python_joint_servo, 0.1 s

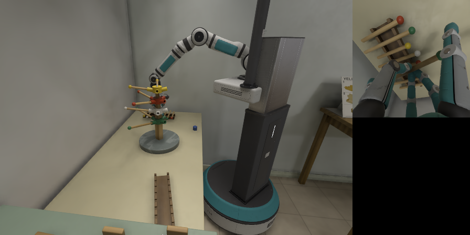R joints -42 61 75 -8 45 -13, 544 409 88, 5 -9 -99, 49 87 -5, 6, tips 0 -11 145, 100 -32 140, 6 9 146, -6 9 145, -97 -31 142. Torso joints 700. Base. Camera -560 1008 576, 75 -52 -41, -57 -82 0
arm.servo_j([-0.739, 1.062, 1.313, -0.137, 0.791, -0.224])
arm.gripper.move(0.006)
arm.move_thumb(0.000, -0.011, 0.145)
arm.move_index(0.100, -0.032, 0.140)
arm.move_middle(0.006, 0.009, 0.146)
arm.move_ring(-0.006, 0.009, 0.145)
arm.move_little(-0.097, -0.031, 0.142)
torso.move(0.700)
base.move(0.000, 0.000, 0.000)

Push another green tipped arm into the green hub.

arm.servo_j([-0.775, 0.928, 1.525, -0.066, 0.747, -0.429])
arm.gripper.move(0.019)
arm.move_thumb(0.000, 0.018, 0.122)
arm.move_middle(-0.010, -0.015, 0.124)
arm.move_ring(0.010, -0.014, 0.125)
arm.move_little(-0.094, -0.031, 0.143)
